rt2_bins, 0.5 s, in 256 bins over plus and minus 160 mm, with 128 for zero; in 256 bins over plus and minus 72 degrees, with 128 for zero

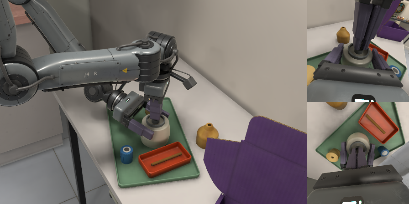R 339 -43 102, 0 0 -100, -23 -97 0, 7. L 344 -46 63, 86 -46 -23, -48 -88 0, 84. Base. Camera 319 -773 704, 1 79 -61, 100 1 4

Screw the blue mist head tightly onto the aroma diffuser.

0 128 128 129 128 128 128 183 128 128 128 128 128 128 62 128 128 128
